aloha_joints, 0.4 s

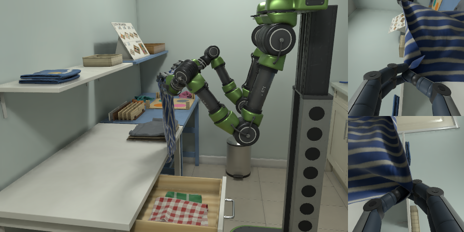R joints 8 6 146 31 -108 -19, 540 -140 1243, 85 53 -1, 1 1 100, 0, tips 0 -5 145, 12 2 146, -12 3 147. L joints 12 10 133 45 -106 -34, 558 118 1221, 64 -77 1, 2 0 -100, 0, tips 0 3 141, 12 -4 144, -12 -5 144. Torso joints 658. Base. Camera 242 1457 1451, 18 -94 -28, -98 -18 -3
[0.205, 0.178, 2.323, 0.788, -1.857, -0.602, 0.00, 0.000, 0.003, 0.141, 0.012, -0.004, 0.144, -0.012, -0.005, 0.144, 0.138, 0.110, 2.549, 0.535, -1.881, -0.326, 0.00, 0.000, -0.005, 0.145, 0.012, 0.002, 0.146, -0.012, 0.003, 0.147, 0.658, 0.000, 0.000, 0.000]

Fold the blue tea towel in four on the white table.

[0.217, 0.146, 2.265, 0.803, -1.874, -0.657, 0.00, 0.000, -0.012, 0.133, 0.012, 0.008, 0.138, -0.012, 0.008, 0.138, 0.133, 0.046, 2.525, 0.499, -1.861, -0.373, 0.00, 0.000, 0.021, 0.129, 0.012, -0.018, 0.135, -0.012, -0.018, 0.135, 0.658, 0.000, 0.000, 0.000]
